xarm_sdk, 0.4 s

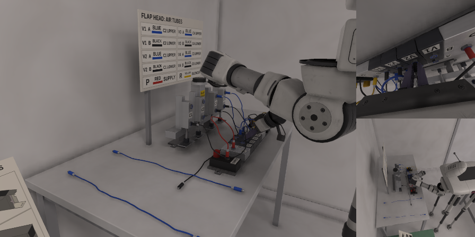R 507 -466 916, 69 -18 -70, 27 96 2, 10. Base. Camera 256 586 1300, 48 -83 -28, -86 -50 1
arm.set_servo_cartesian([506.8, -466.5, 916.1, 178.4, 45.2, 162.9])
arm.set_gripper_position(79)
base.move(0.0, 0.0, 0.0)

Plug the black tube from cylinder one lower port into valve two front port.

arm.set_servo_cartesian([506.3, -465.6, 916.1, 178.5, 45.0, 163.0])
arm.set_gripper_position(218)
base.move(0.0, 0.1, 0.0)
